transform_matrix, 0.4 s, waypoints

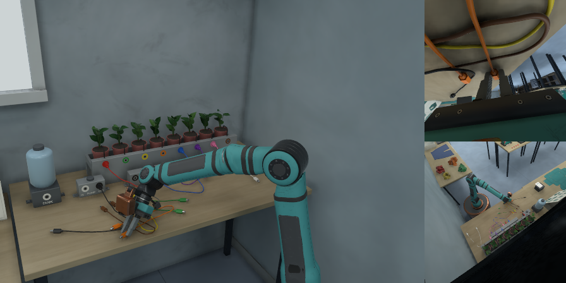R 622 374 17, -17 62 -76, -97 -26 0, 16. Camera -440 917 910, 68 -61 -40, -65 -76 5
matrix: 0.196 -0.966 -0.169 0.622 -0.739 -0.259 0.622 0.374 -0.645 0.003 -0.764 0.017; gripper: 0.016

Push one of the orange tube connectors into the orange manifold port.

matrix: 0.149 -0.980 -0.133 0.625 -0.744 -0.200 0.637 0.370 -0.651 0.004 -0.759 0.070; gripper: 0.000
